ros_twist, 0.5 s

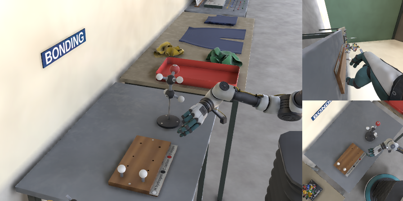R 513 -219 70, 74 35 -57, -14 92 38, 40, tips 15 19 124, 24 75 126, 6 74 125, -10 40 66, -22 39 60. Base. Camera 431 910 823, 16 -86 -48, -98 -19 2

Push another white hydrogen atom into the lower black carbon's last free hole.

twist: {linear: {x: 0.106, y: 0.162, z: 0.033}, angular: {x: 0.47, y: 0.48, z: -0.22}}
gripper: {position: 0.040}
thumb: {thumb_x: 0.000, thumb_y: 0.000, thumb_z: 0.000}
index: {index_x: 0.000, index_y: 0.000, index_z: 0.000}
middle: {middle_x: 0.000, middle_y: 0.000, middle_z: 0.000}
ring: {ring_x: 0.000, ring_y: 0.000, ring_z: 0.000}
little: {little_x: 0.000, little_y: 0.000, little_z: 0.000}
cmd_vel: {linear: {x: 0.000, y: 0.000}, angular: {z: 0.000}}
